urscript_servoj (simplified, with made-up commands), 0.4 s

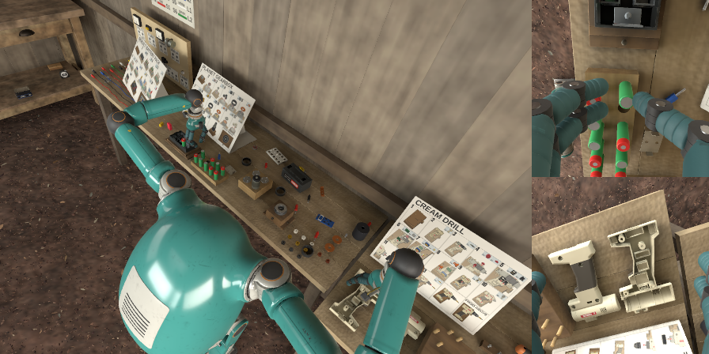R joints 119 138 -60 121 122 -112 -56, 257 -466 223, 0 0 -100, 27 96 0, 126, tips 0 -75 146, 12 74 147, -12 74 147. L joints 115 121 -81 110 -72 92 15, 386 493 115, 1 -1 -100, 100 -1 1, 20, tips 0 19 146, 12 -18 147, -12 -18 147. Torso joints 357. Base. Camera -263 -408 1075, 55 41 -73, 68 -72 11
right: servoj([2.0714, 2.4066, -1.0541, 2.1054, 2.1362, -1.9573, -0.9760])
right: rq_move(0)
right: set_thumb([0.000, -0.075, 0.146])
right: set_index([0.012, 0.074, 0.147])
right: set_middle([-0.012, 0.074, 0.147])
left: servoj([2.0150, 2.1130, -1.4124, 1.9124, -1.2610, 1.6040, 0.2579])
left: rq_move(214)
left: set_thumb([0.000, 0.019, 0.146])
left: set_index([0.012, -0.018, 0.147])
left: set_middle([-0.012, -0.018, 0.147])
set_torso([0.357])
set_base([0.000, 0.000, 0.0000])

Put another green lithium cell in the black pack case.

right: servoj([2.0717, 2.4070, -1.0531, 2.1061, 2.1374, -1.9575, -0.9752])
left: servoj([1.9986, 1.9960, -1.3334, 2.0676, -1.2423, 1.5887, 0.5356])
